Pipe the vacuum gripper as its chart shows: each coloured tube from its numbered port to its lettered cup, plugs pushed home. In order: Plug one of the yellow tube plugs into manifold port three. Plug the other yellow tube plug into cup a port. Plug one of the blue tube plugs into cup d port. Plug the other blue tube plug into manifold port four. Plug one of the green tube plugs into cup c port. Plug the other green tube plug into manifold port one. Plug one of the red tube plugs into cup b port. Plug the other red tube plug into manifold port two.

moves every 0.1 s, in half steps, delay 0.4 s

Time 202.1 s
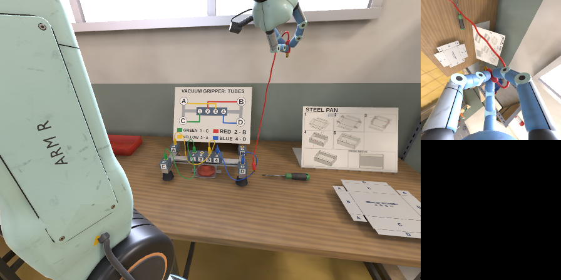C528 R551503387554567551543426552008t500491644i513504646m488505645e461471290

R563516454
R560518457
R558524458
R556528458
R553532462
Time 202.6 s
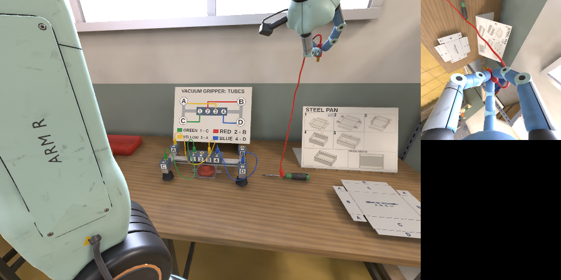C528 R568506375554567551543426552008t500491644i513504646m488505645e463471294

R549536465
R544538467
R539540470
R534540476
R529540480
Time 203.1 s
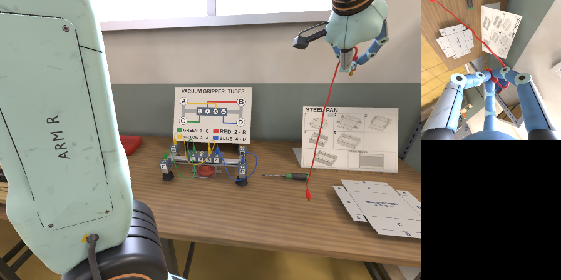C528 R583514365554567551543426552008t500491644i513504646m488505645e469472298

R523536482
R520536485
R515528489
R512524492
R506514494
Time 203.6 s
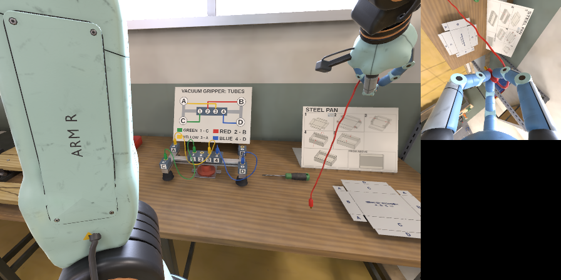C528 R592524358554567551543426552008t500491644i513504646m488505645e476472300

hold
R500500500
hold
hold
hold
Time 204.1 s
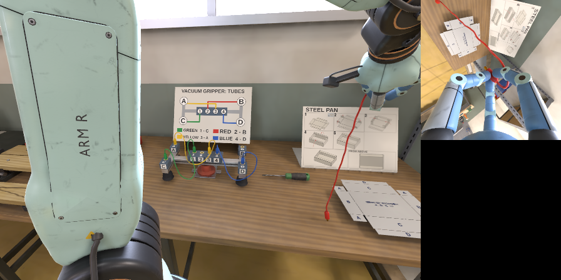C528 R594529356554567551543426552008t500491644i513504646m488505645e478473300

hold
hold
hold
hold
hold
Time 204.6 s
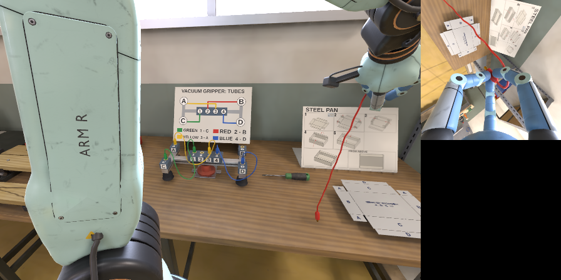C528 R594530356554567551543426552008t500491644i513504646m488505645e478473300

hold
hold
hold
hold
hold
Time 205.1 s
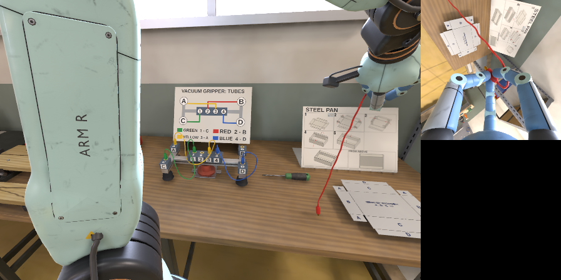C528 R594529356554567551543426552008t500491644i513504646m488505645e478473300

hold
hold
hold
hold
hold
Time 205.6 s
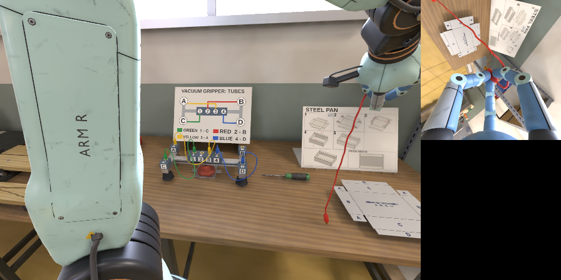C528 R594529356554567551543426552008t500491644i513504646m488505645e478473300

hold
hold
hold
hold
hold
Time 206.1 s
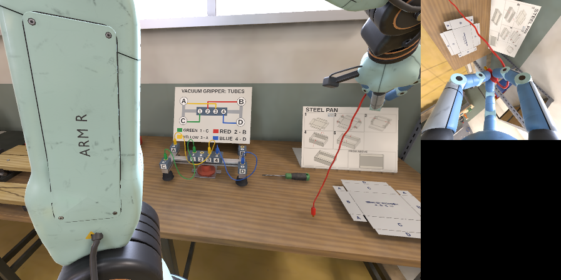C528 R594529356554567551543426552008t500491644i513504646m488505645e478473300

hold
hold
hold
R489504516499502503500
R478512535497502505500
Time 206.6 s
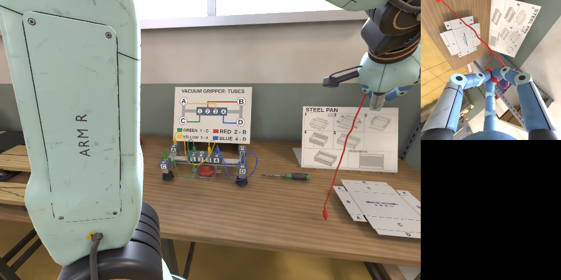C528 R594529356554567551543426552008t500491644i513504646m488505645e478473300

R467524553496502508500
R460534564495504510500
R456542571493506511500
R454546576492506509500
R452548577494508506500
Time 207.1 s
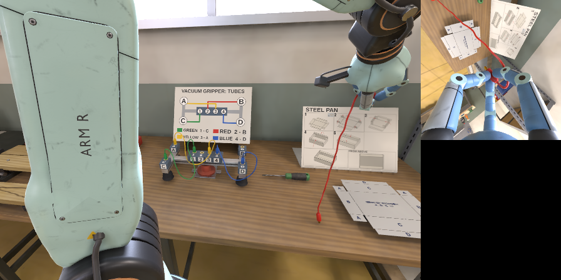C528 R590532363552570549546429553008t500491644i513504646m488505645e478473301

R450550578494508506500
R453550574493506504500
R453550574494506502500
R451552575496508501500
R451554575496508499500
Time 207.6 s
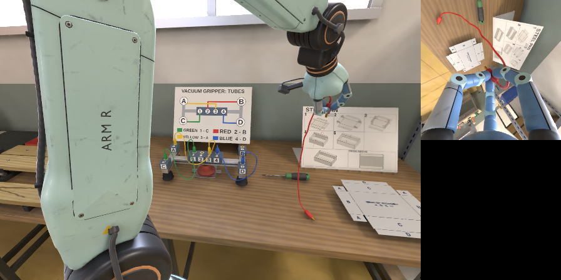C528 R577545383550577540555436554008t500491644i513504646m488505645e480474307

R451554575496506499500
R453554574497506497500
R453554574501506496500
R454554572501504496500
R452556571502504493500
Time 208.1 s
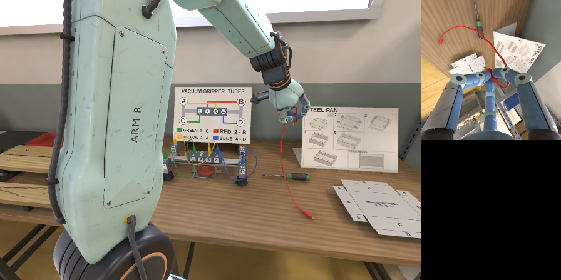C528 R565559403552579532559439554008t500491644i513504646m488505645e483477318

R454556572504502492500
R454558572504502494500
R454558570504500494500
R454558570506498494500
R457558567509498495500
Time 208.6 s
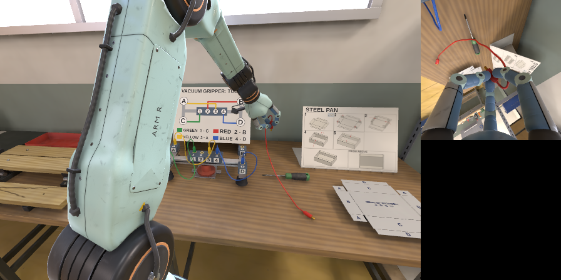C528 R552575423558576530557436551008t500491644i513504646m488505645e484485335

R459556562509498495500
R462554557509498495500
R469548548509496497500
R475544538508496499500
R480538528
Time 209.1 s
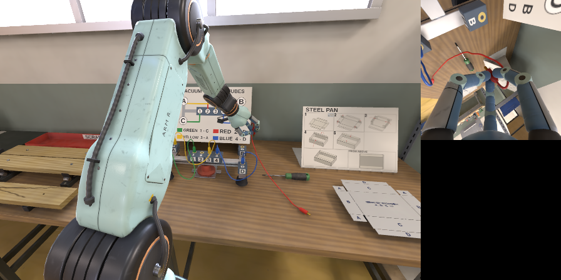C528 R540590442562571534554430547008t500491644i513504646m488505645e482496351

R487532519504498499500
R495518510
R499506503
hold
hold
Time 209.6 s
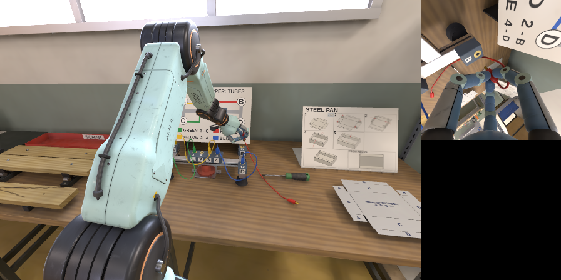C528 R534601451563568539552427544008t500491644i513504646m488505645e480505360

hold
R500512500503502501500
R497524499503504503500
R497526499
R500518500
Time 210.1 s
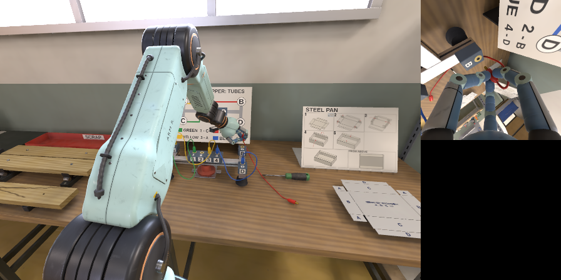C528 R534602452562567540551426544008t500491644i513504646m488505645e480505361

hold
hold
R500500500
hold
hold
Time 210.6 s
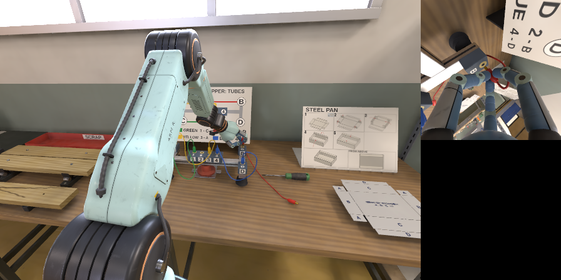C528 R533607452562567540553426542008t500491644i513504646m488505645e481508362

R498502501
R496506501503500501500
R498508501
R500506500
R502506499
hold
Rt500501500
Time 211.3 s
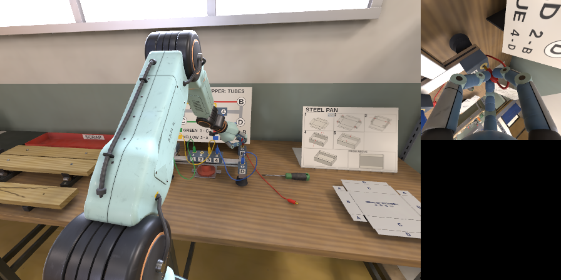C528 R533608452562567540554426541008t500491644i513504646m488505645e481508363

R500502500
hold
hold
hold
Rt500502499i490497495m510496495
Ri489497495
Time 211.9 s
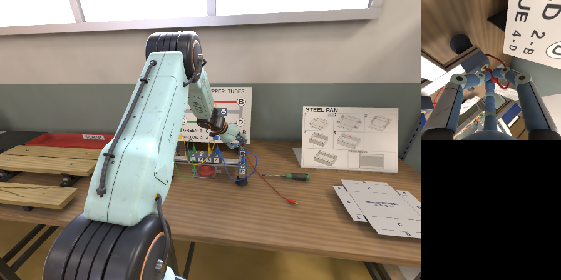C528 R533609452562567541554426541008t500491644i513505646m488505646e481509363

R503502501497500503500
R503502501496500506500
R499502504493500498500
R497504503494500487500
R496508499504500486500
R498508494517500494500
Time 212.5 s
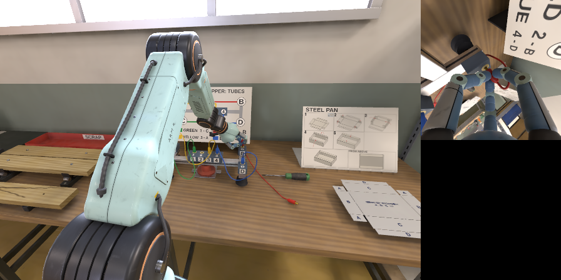C528 R533609452560569539555428542007t500492643i513505645m488505645e481509363

R504506492517500507500i490496495
R509502495508500516500m511497495
R509502501492500515500
R504502507484500508500
R498504507486500496500
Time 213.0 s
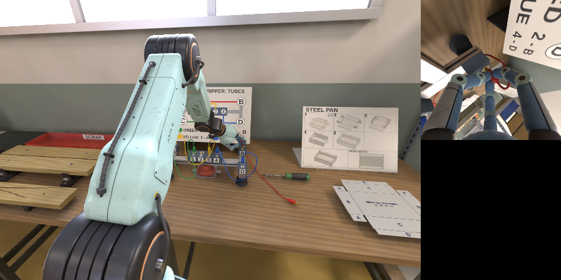C528 R533610451564564543551423538007t500492643i512505645m488504645e480509363

R495506504494500489500
R497506499504500492500
R501504497506500500500
hold
R502502499m511497495
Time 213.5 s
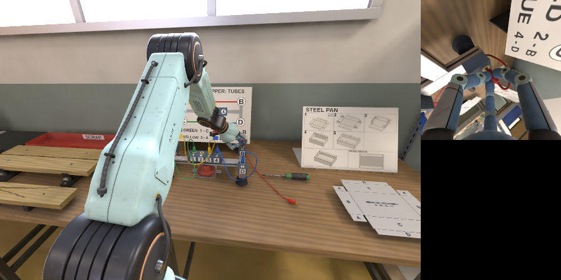C528 R533610452562569538554427543006t500493643i513505645m488505645e481510364

hold
Ri489497495
Rm511498495
hold
Ri492497496m508498496
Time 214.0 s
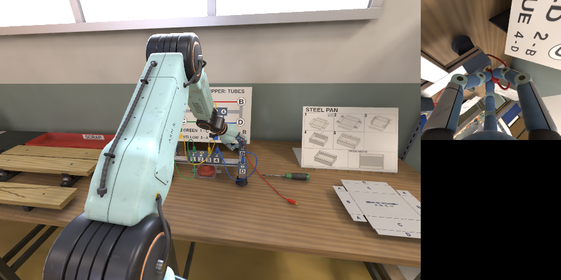C528 R533610451562567540553426541006t500493643i513504645m489505645e481509363

Ri497499499m503499499
Rt500499500i501501500m499500500
Rt500496500i503502500m497502500
Rt500494501i504502500m496503500
Rt500491502i505504500m495504500
Rt500492503i503504501m496504501
Rt500494502
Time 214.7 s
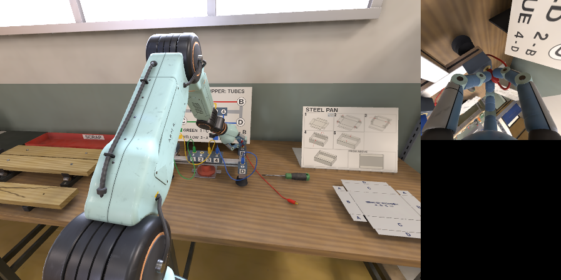C528 R533610451562567540554426541009t500492643i514505646m487505646e481509363

Rt500496502
hold
R500500500501500502500t500497501
R503496501494502513500
R503492503487502523500t500497501
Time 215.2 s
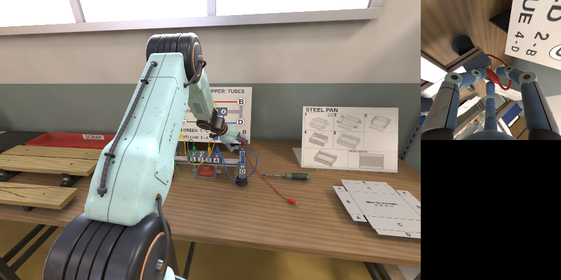C528 R533610451562567540554426541024t500481646i518510646m482510646e481509364

R506490504482502529500
R508490504482502529500
R506492504483502531500t500500499
R506492504483502531500
R506494504482502529500t500501500
R506496506481504532500
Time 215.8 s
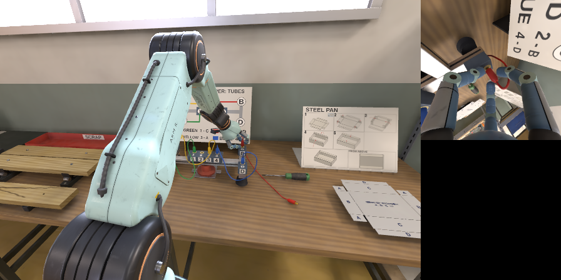C528 R534609452550580532566441547026t500478647i518510646m482510646e484509363

R506496506483504531500
R506496506483502531500
R508496506482502529500
R508498504484502528500
R503500503489502518500
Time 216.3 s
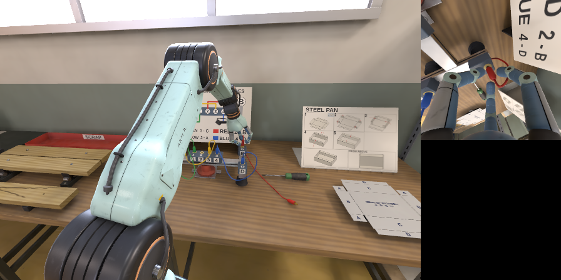C528 R534607452526595516580470552026t500479647i518510646m482510646e492518366

R502500499496500506500i500501500
hold
hold
hold
R501500502
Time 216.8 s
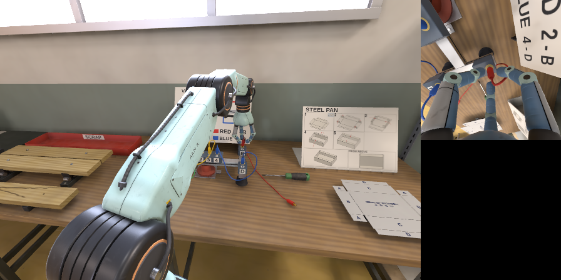C528 R535607453504600503584495554026t500479647i518510646m482510646e499533371

hold
hold
hold
hold
R499504498
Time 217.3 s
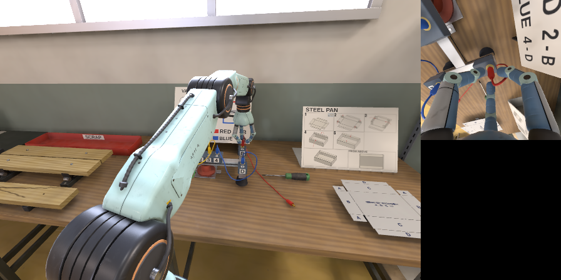C528 R535606453504600503584495554026t500479647i518510646m482510646e499533371

Rt500506500i496498500m504498500
R497502499
Rt500506500i496498500m504498500
R500500500t500506500i495498500m504498500
Rt500506500i495498500m504498500
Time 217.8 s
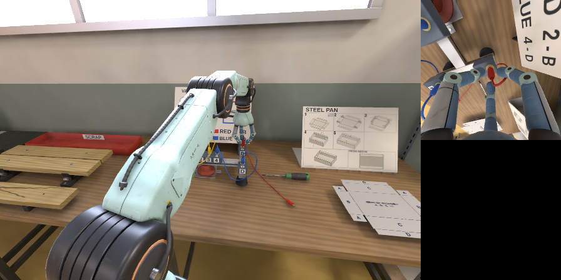C528 R535607453504600503584495554024t500481647i518510647m483510646e499533371

Rt500506500i495497500m504498500
Rt500502499i499499499m501500499
Rt500515492i482489489m518490489
Rt500527482i468481474m532481474
Rt500534473i460477460m540477461
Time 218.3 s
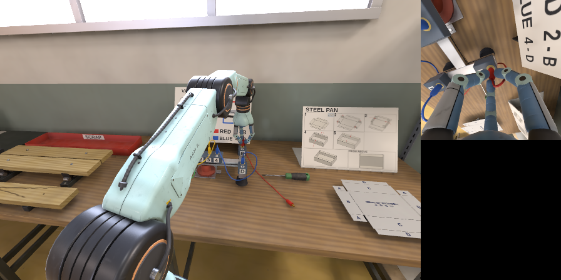C528 R535607453504600503584495554011t500489647i513508647m487507647e499532371

Rt500533474i461478461
R500502500i462479463m538478463
Rt500525481i464480465m537480465
R504506499t500520484i465480465
R504508499i465479464m536486466
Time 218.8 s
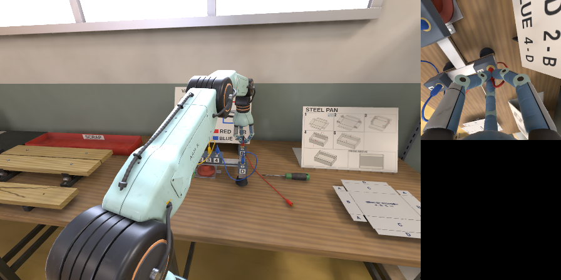C528 R535607453505600503584494554001t500498643i510504645m489504646e499532371

Rt500488506i503501502m503506503
R504510499
R502514499m504506503
R502514499m508504500
R502512499t500506497i485493492m518497491
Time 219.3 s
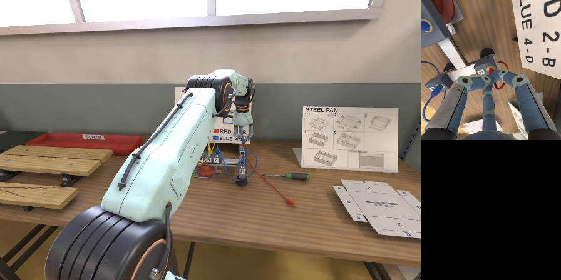C528 R534607453505600503584494554000t500501641i508505645m490498644e498532371

R502512499t500521487i469485477m531488475
R500516500t500530477i459479460m541482458
R501516502i461483462m540483459
Ri463484464m539483460
Rt500493504i497503503m505503501
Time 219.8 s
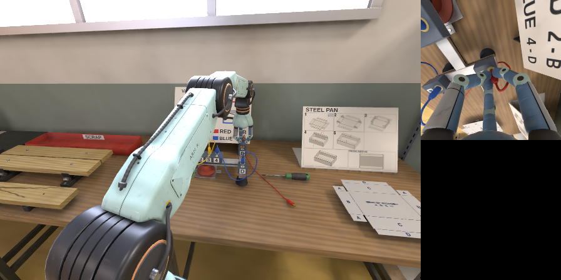C528 R534609452504600503584495554001t500495644i510501646m491499646e499532371

R505498503
R505490503t500488503i506507501m493508500
R505488503t500486501i510510499m489510499
Ri511511498m488511498
R503496501i509510499m491510499
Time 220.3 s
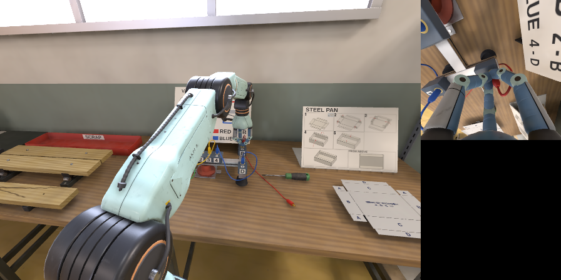C528 R534610452504600503584495554002t500492645i510500647m490499648e498533371

R500496500i503504500m498505500
Ri500501501m501501501
R500496500i498499501
hold
hold
